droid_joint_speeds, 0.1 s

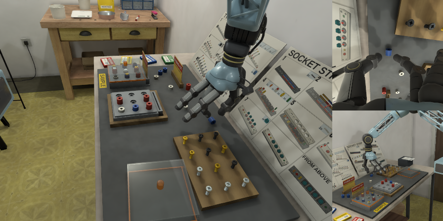R joints 7 57 45 91 -45 54 -136, 727 272 64, -5 0 -100, -98 -17 5, 30, tips 0 -27 176, 30 125 157, 0 26 178, -30 125 157. Torso joints 566. Camera 434 -233 483, 19 77 -61, 98 -18 7

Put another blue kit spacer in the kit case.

[0.03, 0.02, -0.03, 0.06, -0.03, -0.07, 0.01, 0.80, 0.000, 0.000, 0.000, 0.000, 0.000, 0.000, 0.000, 0.000, 0.000, 0.000, 0.000, 0.000, 0.000]
